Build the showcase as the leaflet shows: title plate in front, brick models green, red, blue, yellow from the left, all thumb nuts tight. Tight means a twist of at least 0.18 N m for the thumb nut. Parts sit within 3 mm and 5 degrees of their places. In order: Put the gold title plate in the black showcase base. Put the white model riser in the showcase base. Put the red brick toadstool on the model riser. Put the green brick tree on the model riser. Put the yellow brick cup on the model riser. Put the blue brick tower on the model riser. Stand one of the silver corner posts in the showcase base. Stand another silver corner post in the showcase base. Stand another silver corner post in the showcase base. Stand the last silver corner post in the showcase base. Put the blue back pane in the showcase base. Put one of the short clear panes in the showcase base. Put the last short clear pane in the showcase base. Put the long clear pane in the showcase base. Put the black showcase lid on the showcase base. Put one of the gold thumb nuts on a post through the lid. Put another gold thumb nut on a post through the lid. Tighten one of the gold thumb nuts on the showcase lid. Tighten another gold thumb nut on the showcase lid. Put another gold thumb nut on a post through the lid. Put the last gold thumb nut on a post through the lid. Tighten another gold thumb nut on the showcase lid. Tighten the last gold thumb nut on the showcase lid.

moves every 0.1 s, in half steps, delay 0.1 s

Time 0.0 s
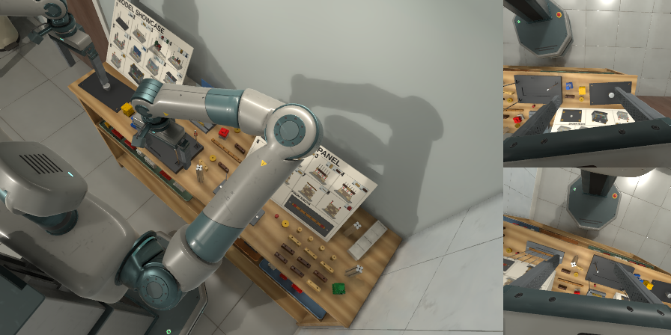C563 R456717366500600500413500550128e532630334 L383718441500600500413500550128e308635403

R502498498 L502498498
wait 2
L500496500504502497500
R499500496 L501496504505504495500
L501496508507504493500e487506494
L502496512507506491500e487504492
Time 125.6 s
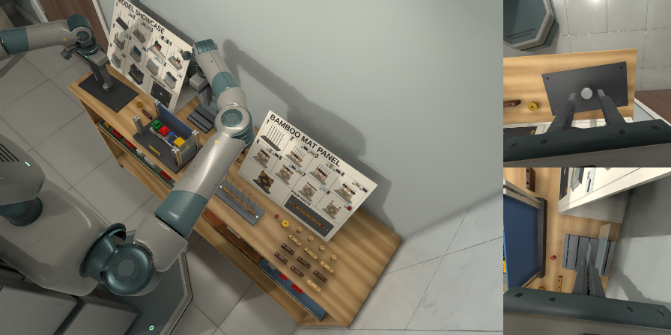C563 R480763451500600500564500576001e505685370 L372773479500600500419500558050e299700435

R500462498
R501442496
R501436496
R501450496
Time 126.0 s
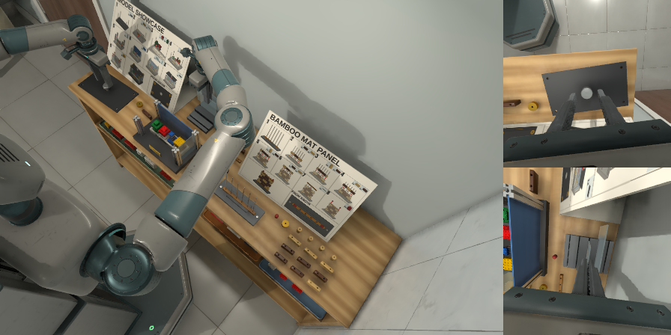C563 R480758451500600500564500576001e505682370 L372773479500600500419500558050e299700435

R499474496
hold
R500496498
hold
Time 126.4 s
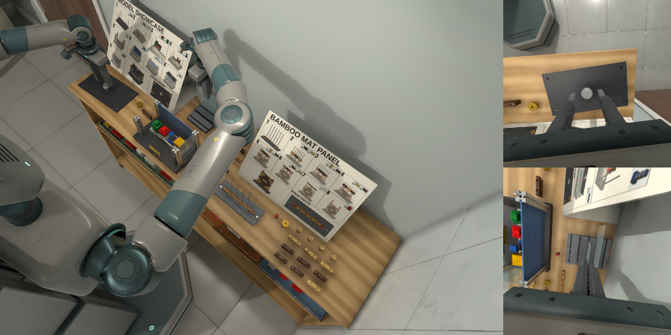C563 R480752451500600500564500576001e505679369 L372773479500600500419500558050e299700435

R499492496
R497464496500496500500
R491432493500488500500
R465408486500460500500
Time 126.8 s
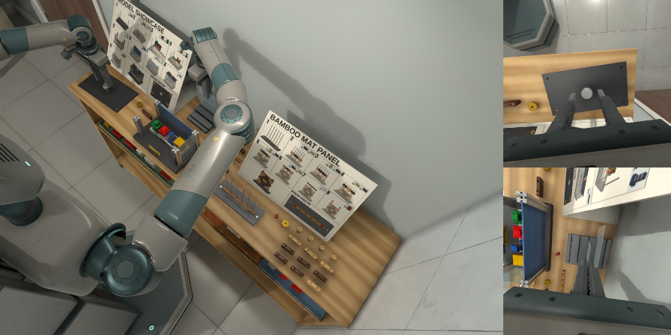C563 R480751451500600500564500577001e505678369 L372773479500600500419500558050e299700435

R435404472500430500500e480448501
R402422462500408500500e476450502
R381444455500400500500e471466509
R370462453498398500500e465478512
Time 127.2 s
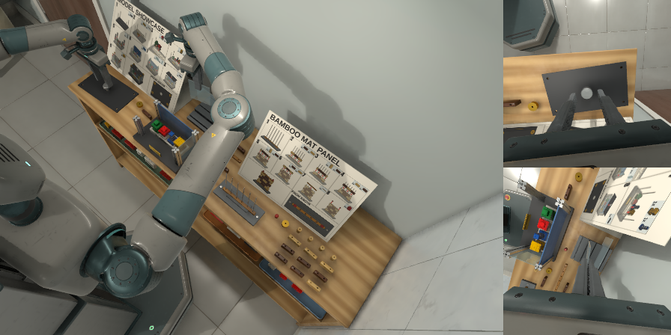C563 R470736448500600501534499594001e503669368 L372773479500600500419500558050e299700435

R366470453498398500500e459490519
R366470451498398500500e453492522
R368472451498398500500e449494523
R379476453498406500500e447494523
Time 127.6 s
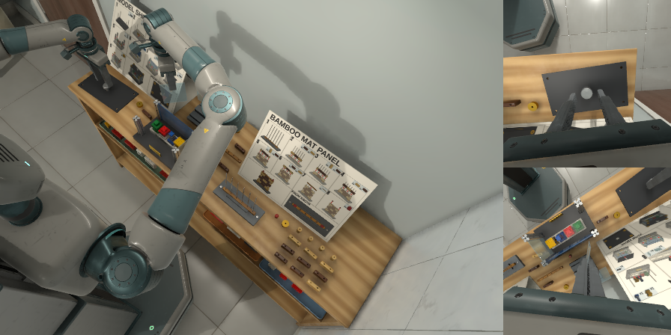C563 R447730440501600500473500596001e497665371 L372773479500600500419500558050e299700435

R394482459498418502500
R420494469500440502500
R446504479500460502500
R472506489500480500500
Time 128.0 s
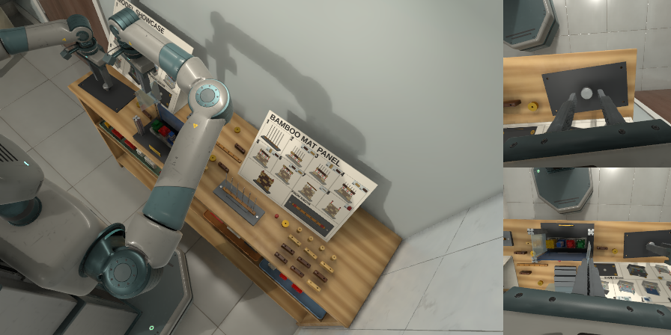C563 R428727434500600500429500571001e489663374 L372773479500600500419500558050e299700435

hold
R497498496500498500500
R501498496
hold
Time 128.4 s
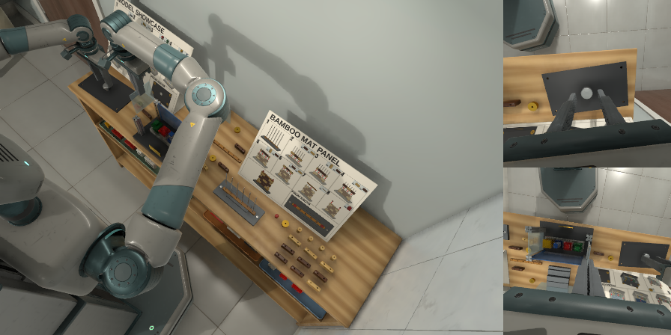C563 R424728432500600500423500564001e487664375 L372773479500600500419500558050e300700435

R501500496
R502510498
R501520496
R501522496
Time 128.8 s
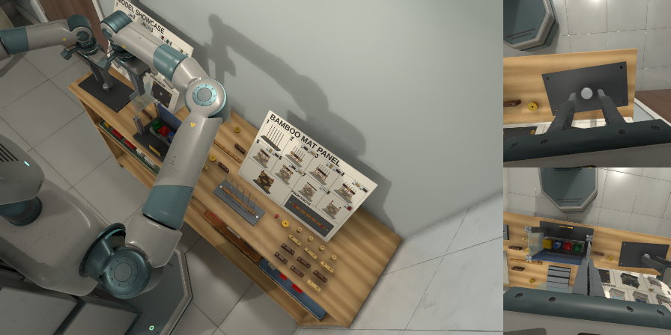C563 R424728432500600500423500564001e487665375 L372773479500600500419500558050e299700435

R501518496
R500514498
R500512498
R500508498
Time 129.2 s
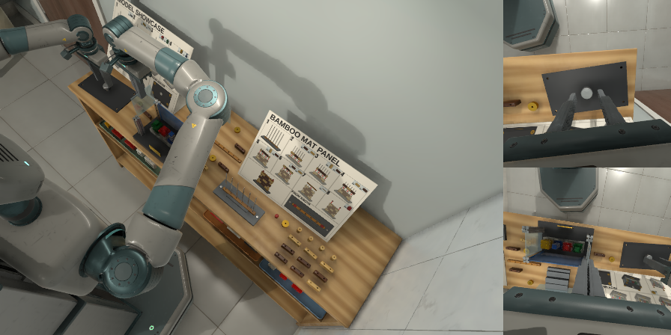C563 R424732432500600500423500564001e488667375 L372773479500600500419500558050e299700435

hold
hold
hold
R501528496
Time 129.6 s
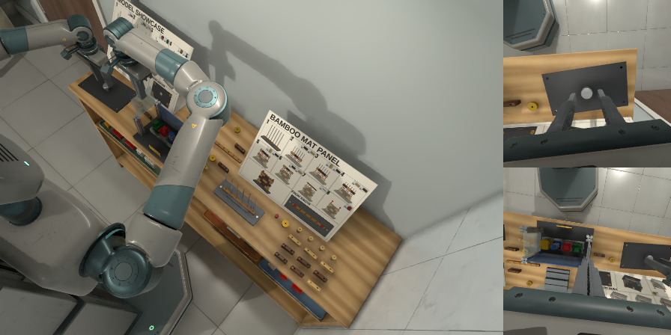C563 R424733432500600500423500564001e488667375 L372773479500600500419500558050e299700435

R502558498
R502584498
R502588498
R499584496
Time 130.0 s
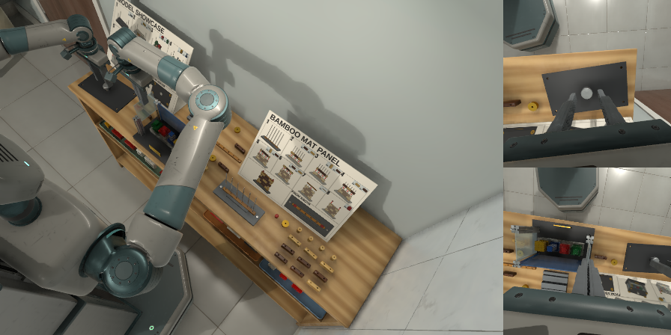C563 R424744432500600500423500564001e489672376 L372773479500600500419500558050e299700435

R499574496
R499558496
R500542498
R502524498
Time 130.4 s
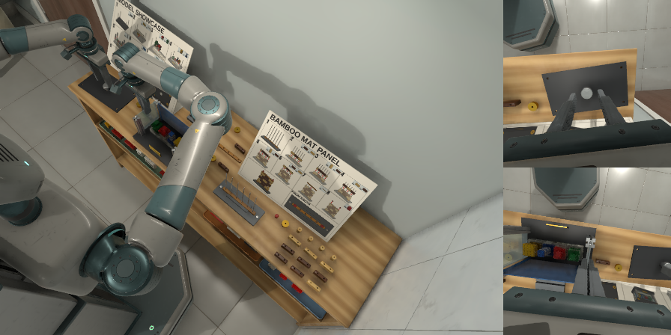C563 R424756432500600500423500564001e489680377 L372773479500600500419500558050e299700435

hold
hold
R501500496502500500514
R502500498502500500512
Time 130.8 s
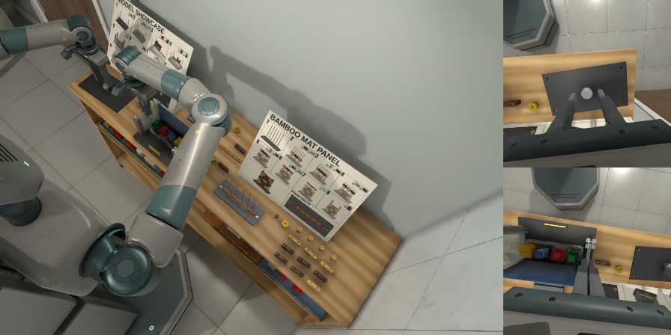C563 R424758432500600500423500564001e489682378 L372773479500600500419500558050e299700435

hold
hold
R500490498500500500503
R506460499500508500500
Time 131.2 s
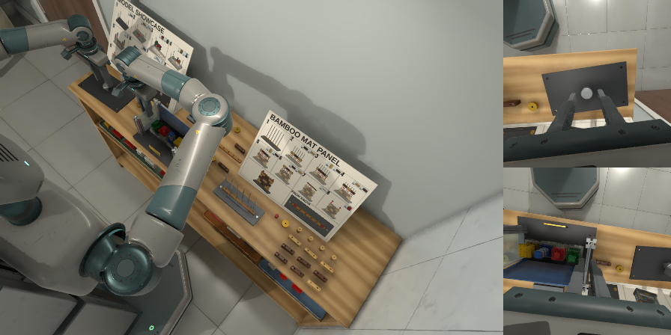C563 R425759432500600501423500564015e490682377 L372773479500600500419500558050e299700435

R516430501500520500500
R553422513500546500500
R591436525500572502500e538458475
R626466536502592502500e554480471
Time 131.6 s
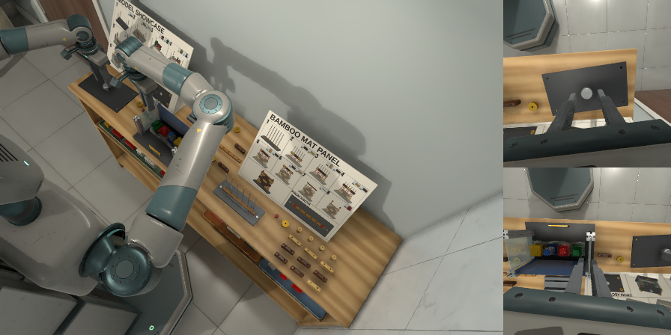C563 R427750433500600501431500572016e491677376 L372773479500600500419500558050e299700435

R641490541502598502500e554496473
R645508541502600500500e549508476
R645514543502598500500
R645514543502598500500
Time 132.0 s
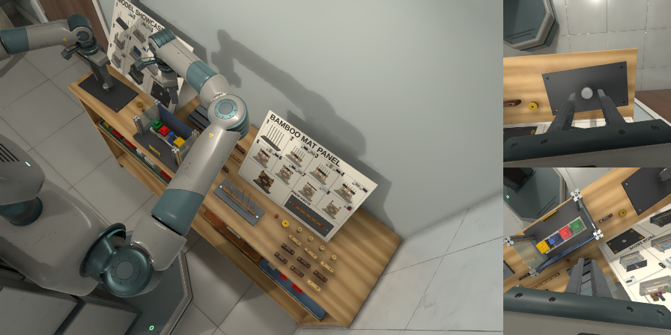C563 R453747442500600501488499599016e501674371 L372773479500600500419500558050e299700435

R645514541502598500500
R636516538504592499500
R621518532504580497500
R589522526502560498500
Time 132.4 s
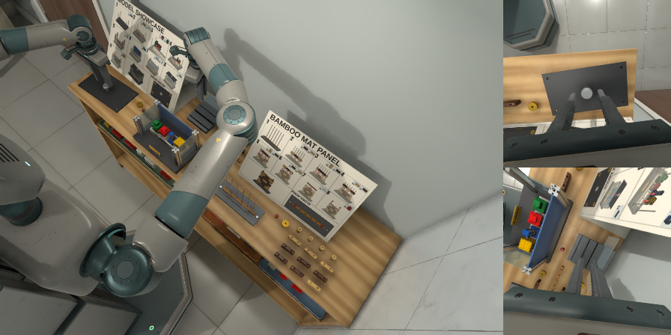C563 R477750449500600501545498589016e506677368 L372773479500600500419500558050e299700435

R560524516502540498500
R530518507
R512508500502508498500
R504500497502502500500
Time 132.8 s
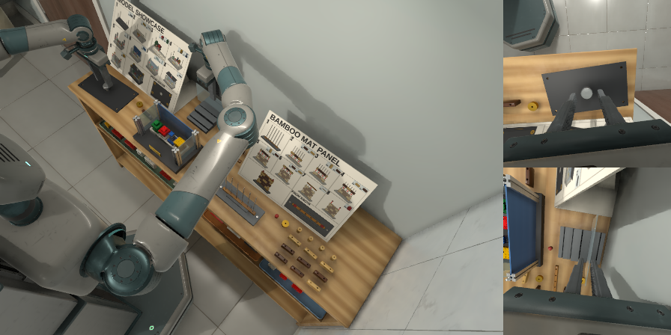C563 R487754453502600502564498577016e507680368 L372773479500600500419500558050e299700435

hold
hold
R502522502
R507544505
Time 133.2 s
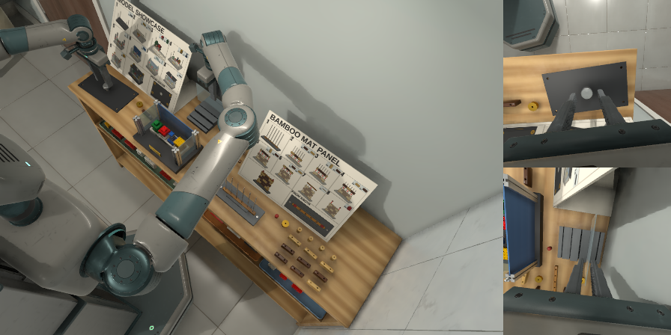C563 R488754453502600502565497576016e507680368 L372773479500600500419500558050e299700435

R507554505
R505544503
R502524500
R499510496
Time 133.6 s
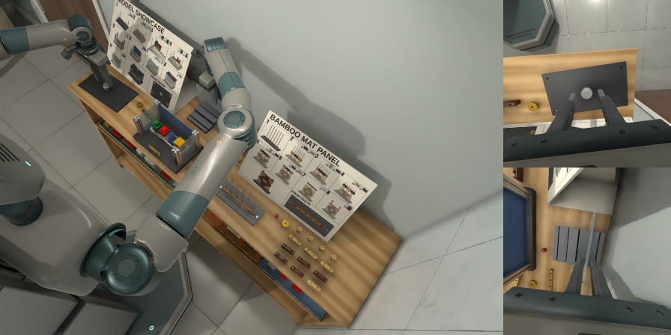C563 R489762454502600502565498576016e506685369 L372773479500600500419500558050e299700435

hold
hold
hold
R502498498500500500483
hold
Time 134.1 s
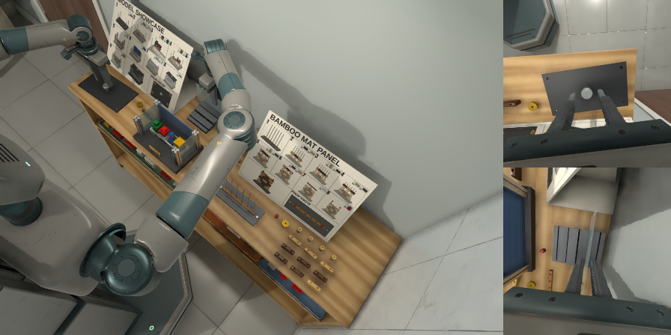C563 R489763454502600502565497576016e507686369 L372773479500600500419500558050e299700435

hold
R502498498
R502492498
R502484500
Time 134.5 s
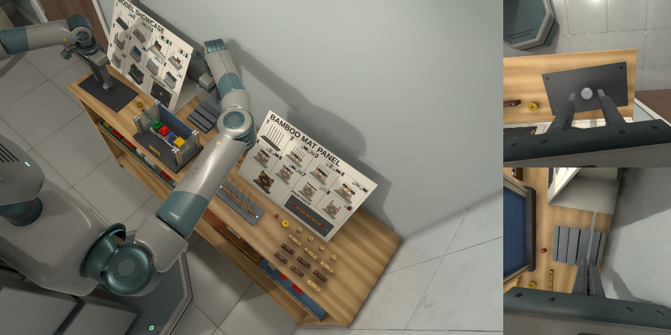C563 R488763454501600501564498576002e506686369 L372773479500600500419500558050e299700435

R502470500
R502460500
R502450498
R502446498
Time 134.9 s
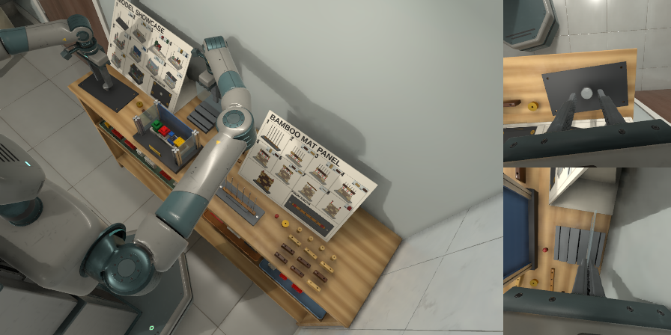C563 R488760454501600501564499576002e506684369 L372773479500600500419500558050e299700435

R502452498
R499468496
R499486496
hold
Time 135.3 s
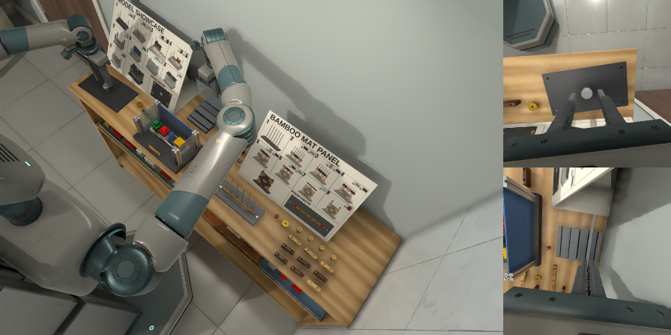C563 R489752454502600502565497576003e506680369 L372773479500600500419500558050e299700435

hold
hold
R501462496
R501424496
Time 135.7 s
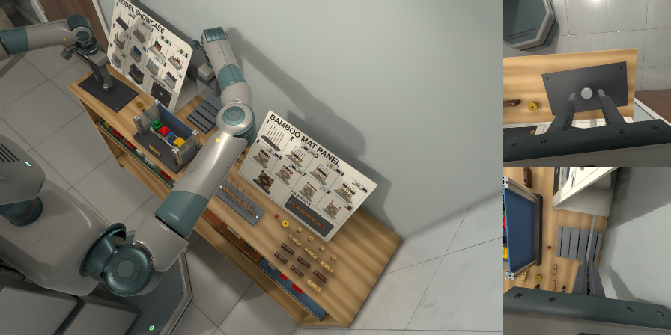C563 R489752454502600502565497576002e506680369 L372773479500600500419500558050e299700435

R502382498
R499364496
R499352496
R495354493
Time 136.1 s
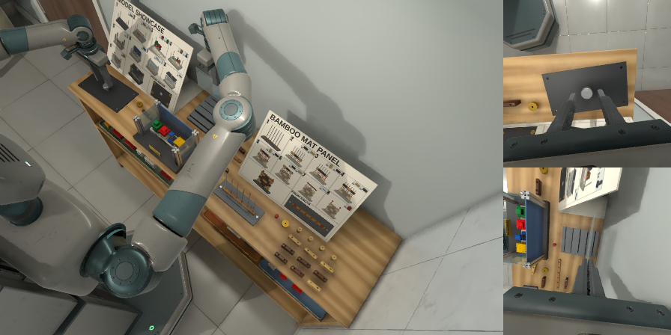C563 R489732454502600502565497576002e504671368 L372773479500600500419500558050e299700435

R477370473
R455396451e498434478
R433442426e528448463
R418486408498500502500
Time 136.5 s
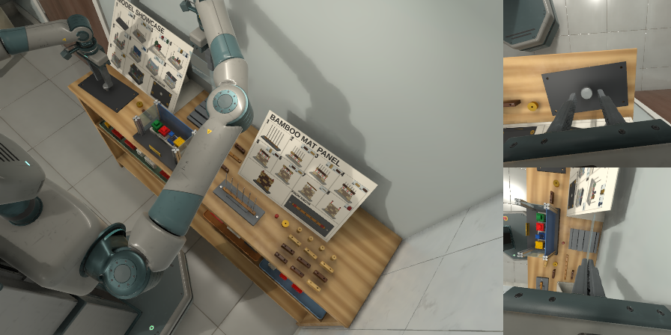C563 R484711450502600502564497576002e501659366 L372773479500600500419500558050e299700435

R406520398
R401534395
R399538393496498503500
R399540393
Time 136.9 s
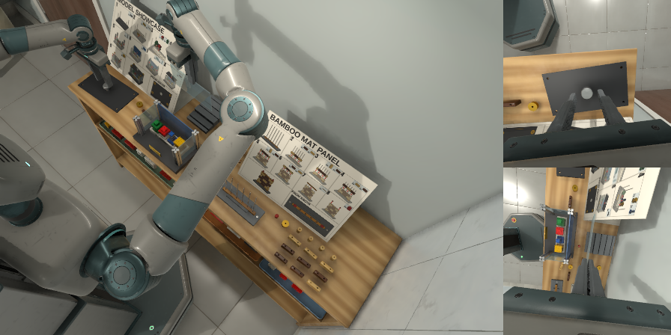C563 R468714433502600502564497576002e509654358 L372773479500600500419500558050e299700435

R397540394e509498492
R399540393497500505500e503496495
R406538400
R416536413
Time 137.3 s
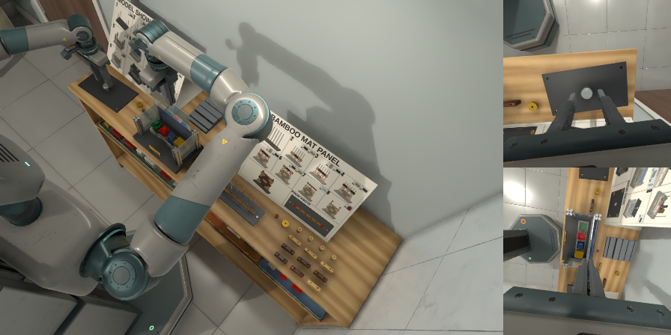C563 R451721415501600501564498577002e512652356 L372773479500600500419500558050e299700435

R436534434
R458532452
R477524473
hold
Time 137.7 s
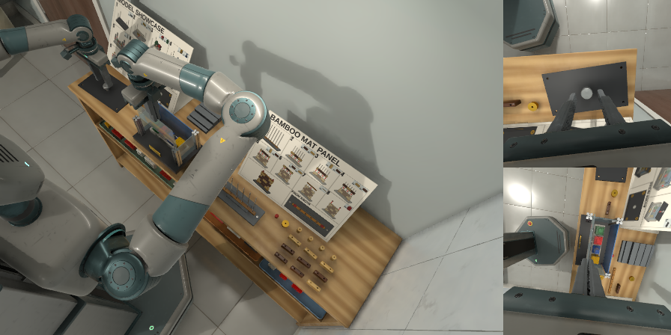C563 R440726404501600501564499577002e511652357 L372773479500600500419500558050e299700435

R497502494
hold
R499498496500498500500
hold
hold
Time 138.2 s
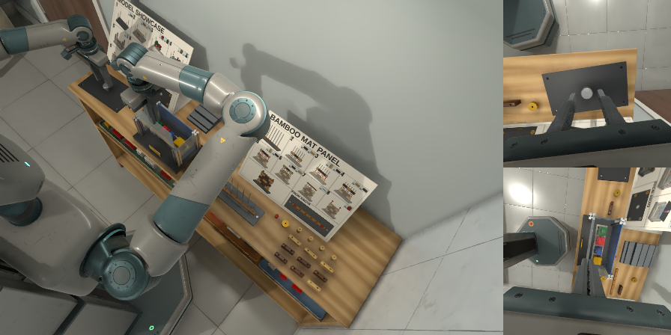C563 R440728404500600500564500577002e511653357 L372773479500600500419500558050e299700435

R502510498 L502522498
R502522498498500502500 L502542498
R502528498 L501552496
R503528495 L502540498
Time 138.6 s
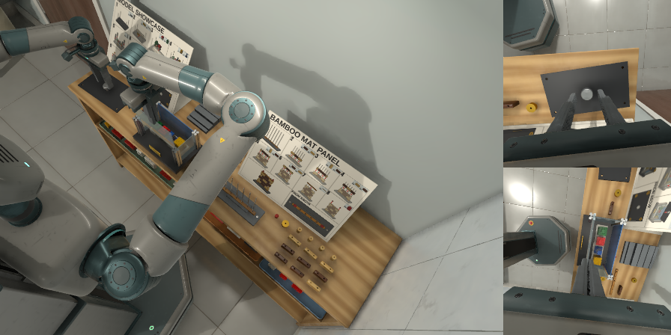C563 R439728404500600500563500577002e510653358 L372776479500600500419500558050e300701435

R509528492 L504522497
R511528490
R512528488
hold
